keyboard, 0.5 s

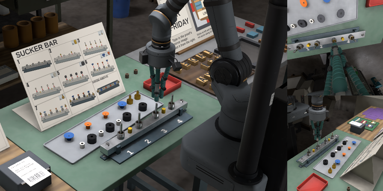R 94 905 1449, 1 100 0, 16 0 99, 15. Camera 1046, 3 53 85, 100 -5 0

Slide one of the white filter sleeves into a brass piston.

> f6 x5
